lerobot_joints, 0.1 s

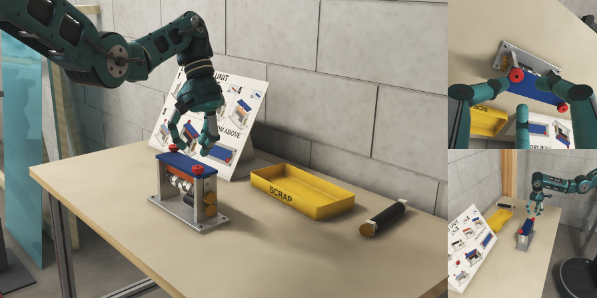R joints -3 47 55 -29 -111 -76, 608 8 202, 7 18 -98, 32 93 19, 42, tips 0 -29 153, 25 14 153, -25 14 153. Torso joints 811. Base. Camera -216 -612 552, 79 52 -33, 55 -83 0
{"j1.pos": -3.3, "j2.pos": 47.4, "j3.pos": 54.8, "j4.pos": -28.7, "j5.pos": -111.4, "j6.pos": -75.9, "grip.pos": 28, "thumb_x.pos": 0.0, "thumb_y.pos": -29.4, "thumb_z.pos": 152.5, "index_x.pos": 25.1, "index_y.pos": 14.5, "index_z.pos": 152.8, "middle_x.pos": -25.1, "middle_y.pos": 14.5, "middle_z.pos": 152.8, "t1.pos": 811.1, "forward.pos": 0.0, "left.pos": 0.0, "turn_left.pos": 0.0}

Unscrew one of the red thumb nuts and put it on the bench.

{"j1.pos": -3.3, "j2.pos": 47.5, "j3.pos": 54.6, "j4.pos": -28.7, "j5.pos": -111.3, "j6.pos": -75.9, "grip.pos": 28, "thumb_x.pos": 0.0, "thumb_y.pos": -29.7, "thumb_z.pos": 152.8, "index_x.pos": 25.5, "index_y.pos": 14.3, "index_z.pos": 152.9, "middle_x.pos": -25.6, "middle_y.pos": 14.3, "middle_z.pos": 153.0, "t1.pos": 811.1, "forward.pos": -0.2, "left.pos": 0.0, "turn_left.pos": 0.0}
